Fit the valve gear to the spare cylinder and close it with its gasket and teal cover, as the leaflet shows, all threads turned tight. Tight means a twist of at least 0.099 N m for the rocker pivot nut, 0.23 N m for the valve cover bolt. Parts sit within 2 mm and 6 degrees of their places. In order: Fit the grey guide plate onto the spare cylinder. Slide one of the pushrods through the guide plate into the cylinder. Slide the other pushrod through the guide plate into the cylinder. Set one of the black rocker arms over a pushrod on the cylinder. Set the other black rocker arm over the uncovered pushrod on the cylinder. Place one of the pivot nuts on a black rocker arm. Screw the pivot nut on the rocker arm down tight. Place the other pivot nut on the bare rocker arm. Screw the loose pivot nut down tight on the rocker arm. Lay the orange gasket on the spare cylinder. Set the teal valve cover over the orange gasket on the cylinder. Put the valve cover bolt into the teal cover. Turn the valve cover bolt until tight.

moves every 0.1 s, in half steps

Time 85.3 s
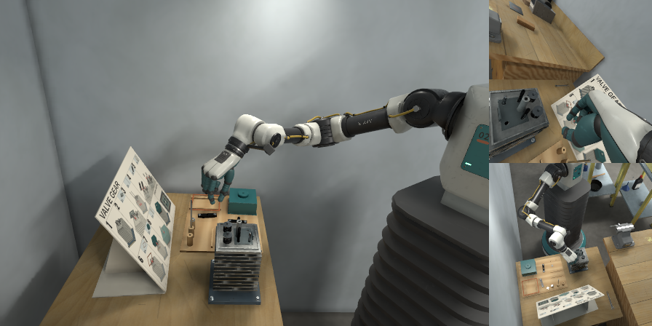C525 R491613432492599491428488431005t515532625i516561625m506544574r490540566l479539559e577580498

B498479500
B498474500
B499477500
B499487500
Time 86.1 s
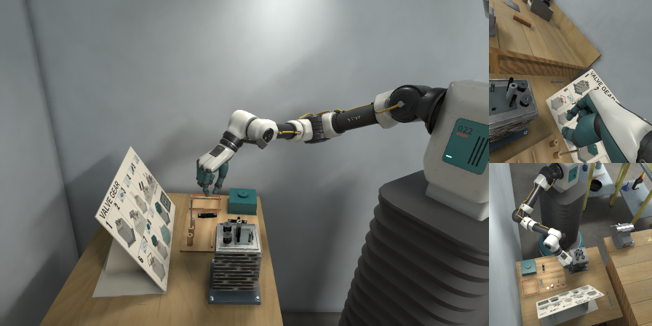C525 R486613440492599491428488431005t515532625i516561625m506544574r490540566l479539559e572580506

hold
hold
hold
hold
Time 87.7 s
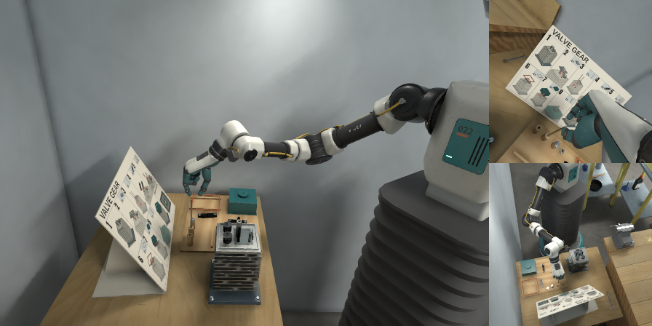C525 R471624456493600498402493484008t515530625i515563625m506544575r490540566l479539559e571594491

R484508515502522499500
R495500504
hold
hold
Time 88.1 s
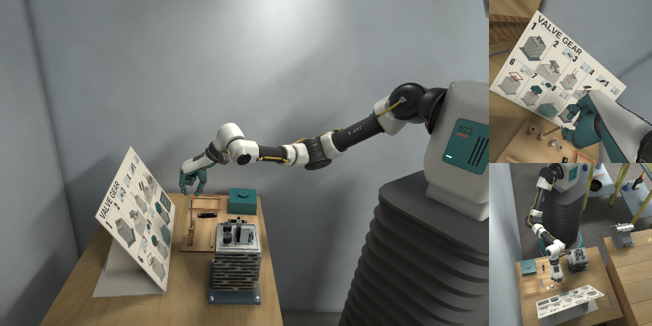C525 R469625458493600499400493493008t515530625i515563625m506544575r490540566l479539559e570596487

hold
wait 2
R504496500
hold
hold
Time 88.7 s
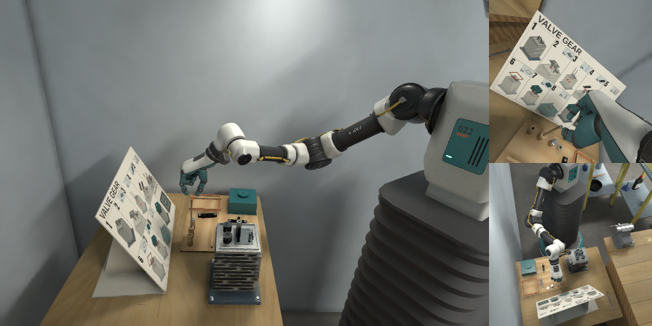C525 R469625458493600499400493493008t515530625i515563625m506544575r490540566l479539559e571596488

R502496499
hold
R502506499
R500522500
R500530500501502502500
R499526498
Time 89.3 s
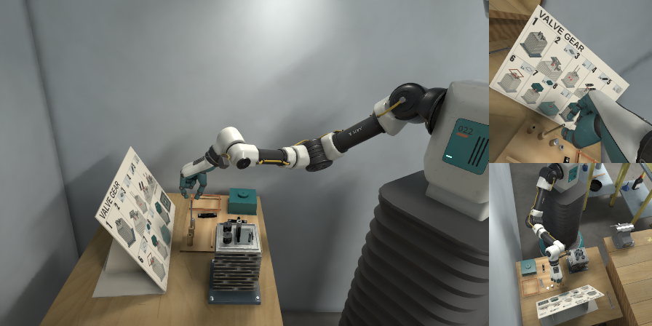C525 R468630458493600500400493493008t515530625i515563625m506544575r490540566l479539559e571598486

R502520499
R502514499
R502510499
hold
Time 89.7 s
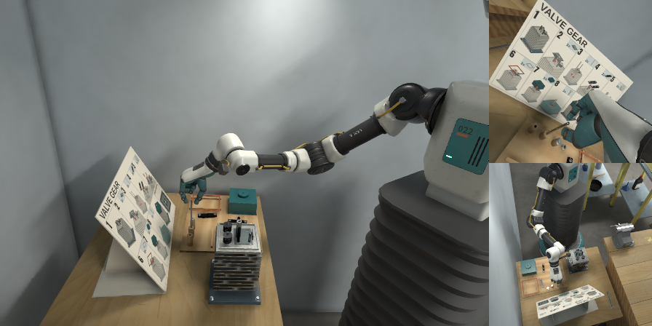C525 R468634458493600500400493494008t515530625i515563625m506544575r490540566l479539559e572599485

hold
hold
Rt500506500i500495500
hold
Rt500506500i500495500
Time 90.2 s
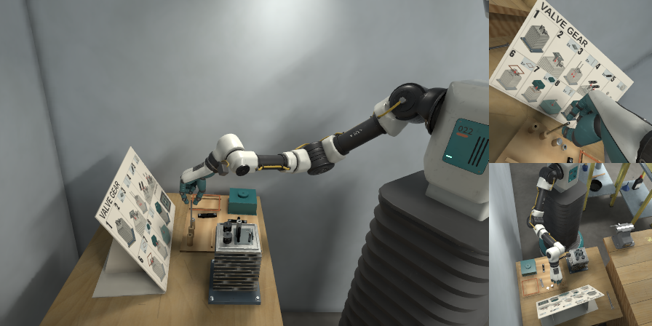C525 R468634458493600500400493494002t515534625i516560626m506544574r490540566l479539559e572599485

Rt500505500i500495500
Rt500505500i500495500
Rt500505500i501494500
Rt501504498i501496498
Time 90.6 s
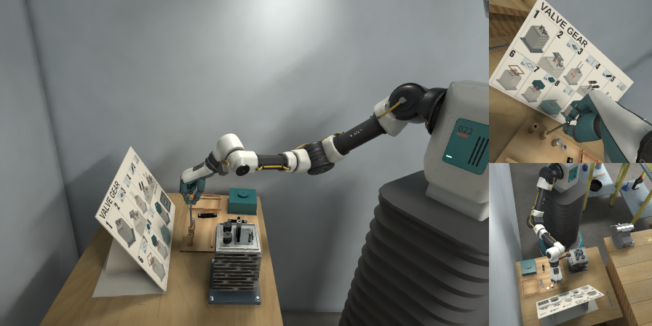C525 R468634458492600500400492494000t515538625i516556627m506544574r490540566l479539559e572599485

Rt501508496i501492496m500500498r500500498l500501499
Rt501512495i502488495m500500497r500500497l501500497
Ri502489496m500500497r500500497l501500497
Rm500500497r500500497l501501497
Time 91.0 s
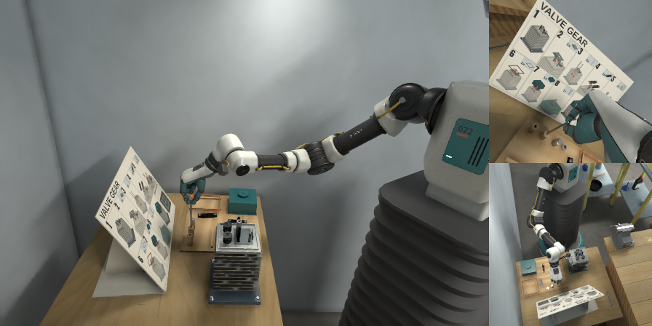C525 R468634458493600500400493494000t515539624i516555625m506544572r490540563l479539557e572599485

Rm500500497r500500497l501501497
Rm500500497r500500497
Rm500500497r500500497l500500498
hold
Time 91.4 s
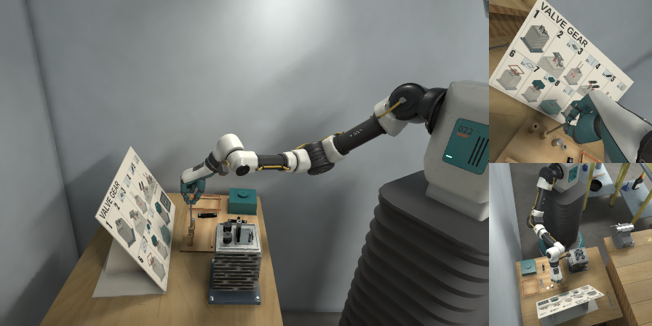C525 R468634458493600500400493494000t515539624i516555625m506544568r490540560l479540554e572599485

R502486499t502511497m500500497r500501497l500501498
R502470499
R503452497500498500500m500500497l500501499
R508438493
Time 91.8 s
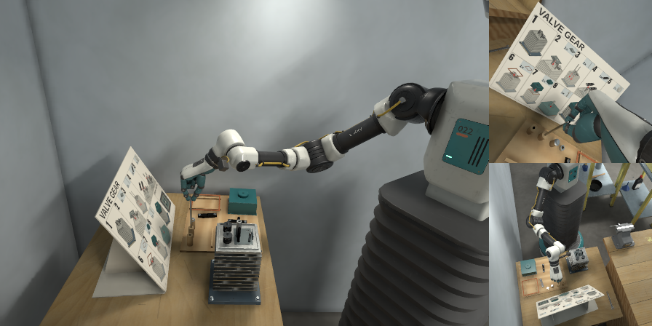C525 R468629458493600500401493493000t515539624i516555625m506544565r490541557l479541552e571597486

R520430484500492500500t502511496m500501498r500501499l500501499
R537430469500484500500
R552432457500478500500
R560432450500474500500r499501499
